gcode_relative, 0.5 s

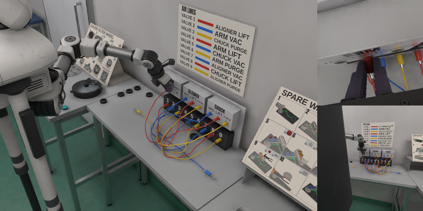R 826 -59 158, 49 -5 -87, -9 -100 0, 13. Camera -101 -963 917, 57 60 -55, 72 -69 -1

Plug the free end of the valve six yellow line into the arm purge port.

G91 G1 X-0.4 Y0.2 Z0.0 A0.0 B-0.2 C0.1 S27.6
